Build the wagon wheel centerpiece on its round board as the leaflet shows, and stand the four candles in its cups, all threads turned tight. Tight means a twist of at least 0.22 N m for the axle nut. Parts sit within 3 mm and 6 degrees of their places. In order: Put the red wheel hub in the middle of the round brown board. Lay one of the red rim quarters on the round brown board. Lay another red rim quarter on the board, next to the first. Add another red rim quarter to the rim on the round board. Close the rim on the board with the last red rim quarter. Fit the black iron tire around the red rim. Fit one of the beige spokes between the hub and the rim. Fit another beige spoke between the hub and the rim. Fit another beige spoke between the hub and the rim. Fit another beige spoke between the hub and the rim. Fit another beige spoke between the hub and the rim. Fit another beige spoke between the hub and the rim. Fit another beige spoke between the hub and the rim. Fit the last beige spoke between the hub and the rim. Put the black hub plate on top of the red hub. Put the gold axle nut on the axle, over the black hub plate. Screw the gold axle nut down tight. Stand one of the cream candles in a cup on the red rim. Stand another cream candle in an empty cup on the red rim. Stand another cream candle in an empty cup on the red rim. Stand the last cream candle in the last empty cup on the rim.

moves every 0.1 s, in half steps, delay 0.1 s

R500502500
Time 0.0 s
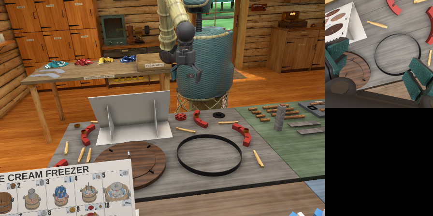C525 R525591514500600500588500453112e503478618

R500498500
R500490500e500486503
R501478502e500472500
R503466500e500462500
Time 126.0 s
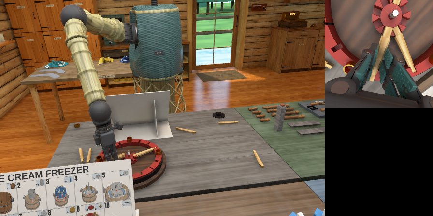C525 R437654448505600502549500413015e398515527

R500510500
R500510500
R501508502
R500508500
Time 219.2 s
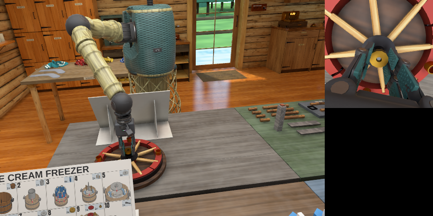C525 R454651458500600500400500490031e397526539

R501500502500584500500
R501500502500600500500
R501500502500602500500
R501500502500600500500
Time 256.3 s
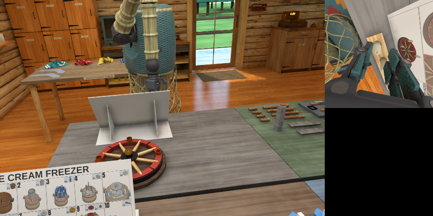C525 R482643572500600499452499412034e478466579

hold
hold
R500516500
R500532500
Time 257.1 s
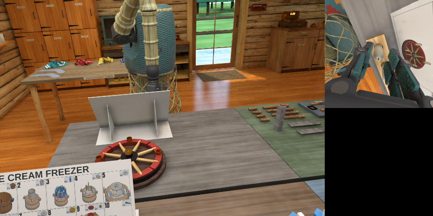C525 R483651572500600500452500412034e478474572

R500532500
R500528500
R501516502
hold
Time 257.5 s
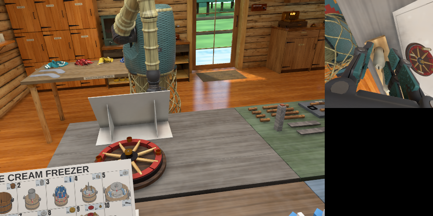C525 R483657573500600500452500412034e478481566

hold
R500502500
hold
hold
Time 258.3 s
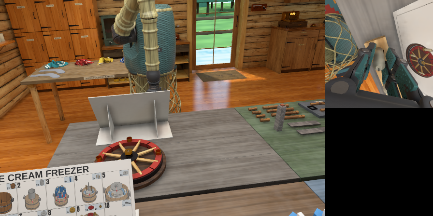C525 R483658573500600499452500412018e478481566

R501498502
R501494502
R500478500
R498456497
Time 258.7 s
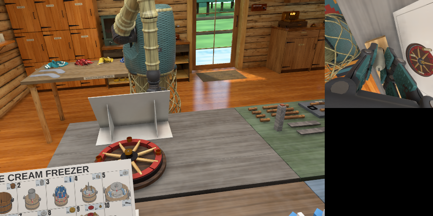C525 R483657573500600499452500412018e478480567

R491432484
R482416468
R474408450
R466404433e473416576
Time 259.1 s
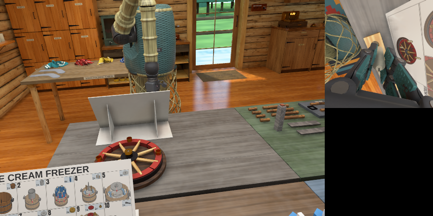C525 R481643569500600499452499412018e476466577

R463402425
R463402425
R463400425
R465402427
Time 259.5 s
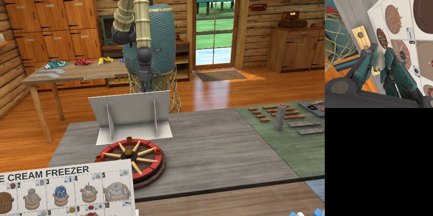C525 R473621554501600500452500412018e469450593

R463402425
R462404424e474466543
R460408420e472474530
R456416416
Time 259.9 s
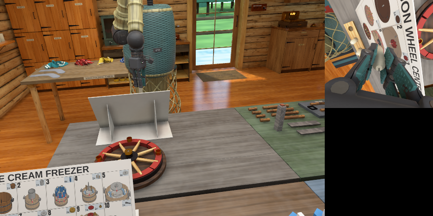C525 R465598538500600499452500412018e464441604

R453436404500500500500
R447458393
R442496386
R442530386
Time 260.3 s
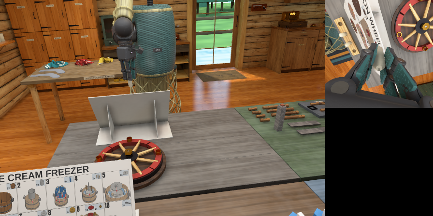C525 R454583517501600500452500412018e457440601

R448560397
R452578406e465566404
R455588414e464572405
R455594414e466580409
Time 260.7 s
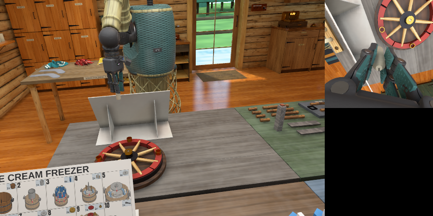C525 R443591497500600501452501412018e450453581

R458596414e470586413
R458596414e469590419
R456596416e468596422
R457594417e467598430
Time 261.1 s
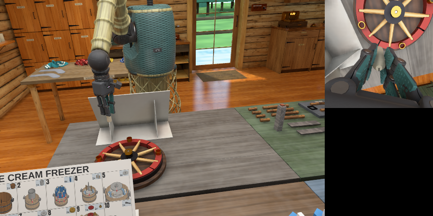C525 R432613475500600501452501412018e443472561

R461592422
R465590431
R476578453
R488560474
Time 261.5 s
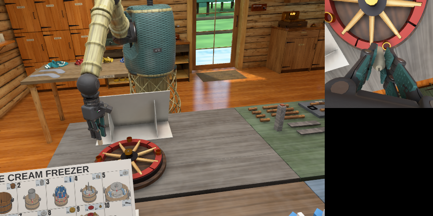C525 R423632458500600501452501412018e436495546

R496536491
R502518499
R503508500
hold
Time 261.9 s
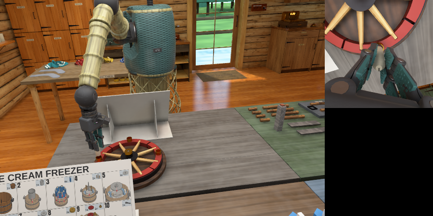C525 R421640455500600500452500412018e435503543

hold
hold
hold
R500504503
R498506501
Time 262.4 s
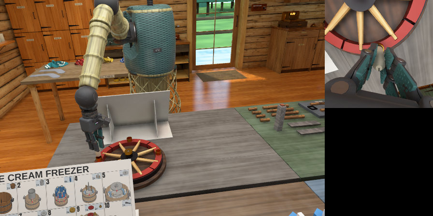C525 R421641455500600499452500412018e435503543

R498510501
R500512500
R500512500
R501512502
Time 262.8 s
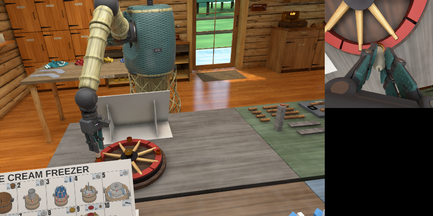C525 R421643455500600500452500412018e435504542

R501512502
R501510502
R502510499
R502512499
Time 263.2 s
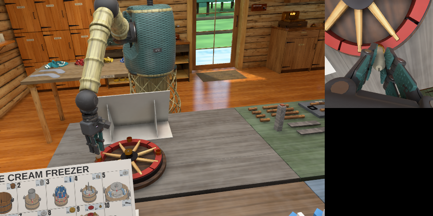C525 R421645455500600500452500412018e435506542

R500512500
R498510501
hold
hold
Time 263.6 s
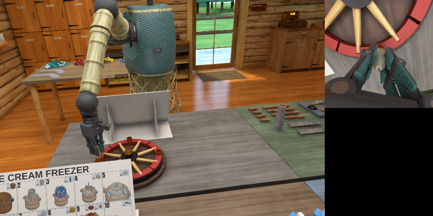C525 R421647454500600500452500412018e434507541

hold
R501502502500500500516
hold
R500500500
R502494499
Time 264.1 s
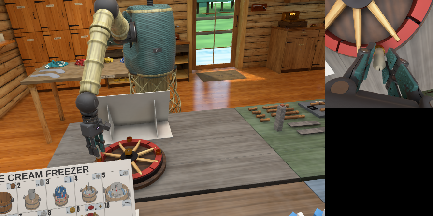C525 R421647455500600499452500412026e434507541

R500476500
R501452502
R503422508
R506400518
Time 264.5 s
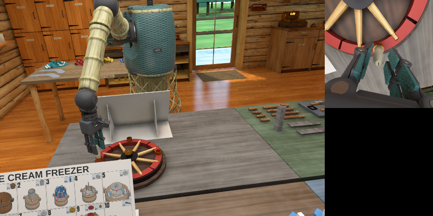C525 R421641454500600499452499412034e435503543

R511390536e505402548
R518390559
R523404580
R526414594
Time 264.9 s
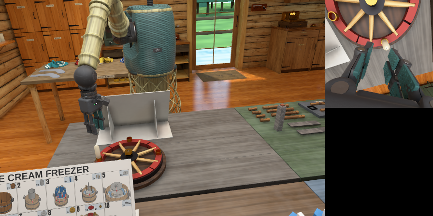C525 R423619462500600499452499412034e436483553

R527420599
R528420601
R529424602
R531430604e520418592
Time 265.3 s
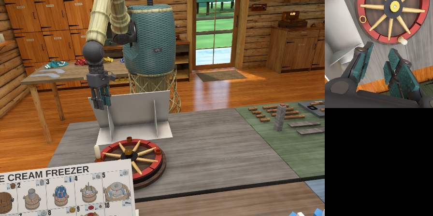C525 R429600483500600498452498412034e442461571

R532442613e519424595
R532462620e520434592
R536492622e522452578
R535520620e522466561
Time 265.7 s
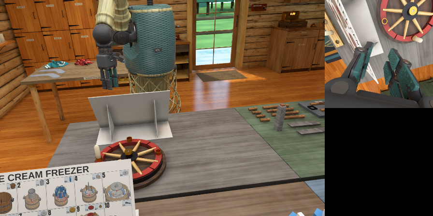C525 R434588504500600498452498412034e446444591

R532550613e517482534
R529574605e510498507
R525588593e505512484
R523594582503500500500e503522466
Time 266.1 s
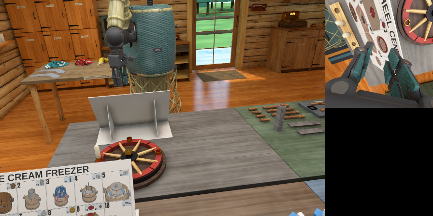C525 R443597532500600499452499412034e450440599

R524600581
R524600581
R523600582
R521598581
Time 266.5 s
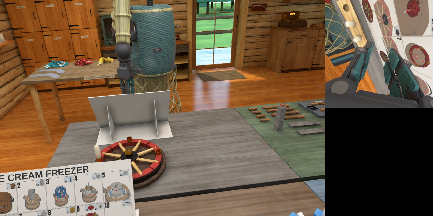C525 R447615548500600500452500412034e451447588

R519592575
R517582564
R512564543
R506546525
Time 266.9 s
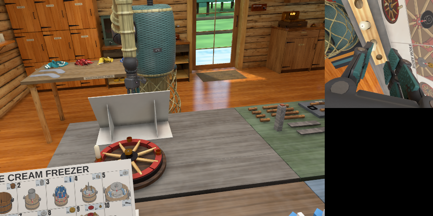C525 R452638566500600500452500412034e450461572

R503524510
hold
hold
R500516500
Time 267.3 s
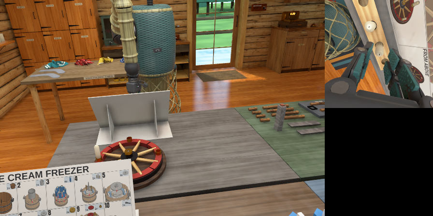C525 R453644569500600500452500412034e449467566

R500530500
R499536498
R499536498
R501536502
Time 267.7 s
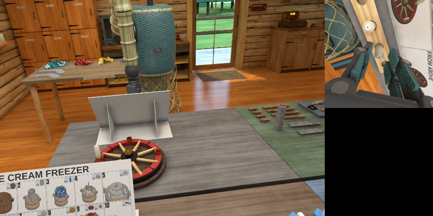C525 R453649569500600500452500412034e448473562

R501534502
R500532500
R499526498
R500516500
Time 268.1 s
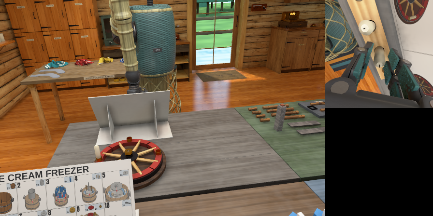C525 R453656569500600500452500412034e447480556

hold
hold
hold
R500500500500500500480
